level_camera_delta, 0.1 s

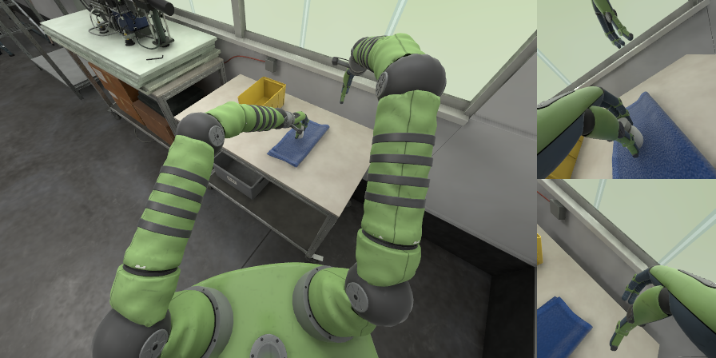R 332 535 817, 0 100 0, 35 0 94, 64, tips 15 1 145, 23 80 143, 6 80 144. L 147 684 741, 18 96 23, -58 29 -76, 33, tips 15 -19 147, 23 -67 144, 6 -68 144. Camera 1520, 0 82 57, 100 0 0

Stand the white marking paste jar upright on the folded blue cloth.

R500500500500500500501t500501499i500500500m500500500 L500506500500500500485t501483500i498513496m500508498
